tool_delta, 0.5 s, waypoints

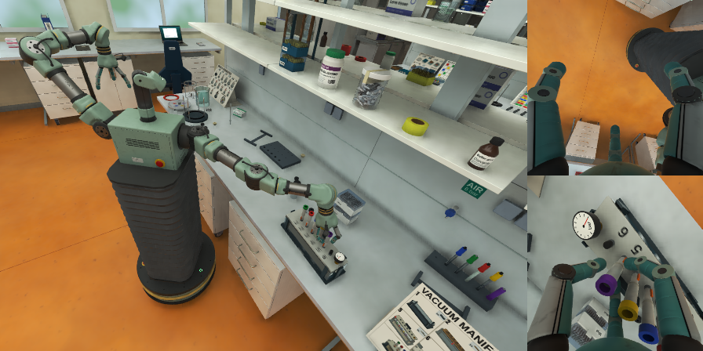R 370 845 614, 28 94 -18, -69 33 65, 31, tips 0 -23 146, 20 12 147, -20 12 147. L -754 536 1301, 0 100 0, 100 0 -8, 142, tips 0 82 147, 71 -41 147, -71 -41 147. Base. Camera 1903, 7 64 76, 99 -11 0

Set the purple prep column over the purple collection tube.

R495487420500500501510t500494500i505503500m495502500 L501500500500500500500 B501500500
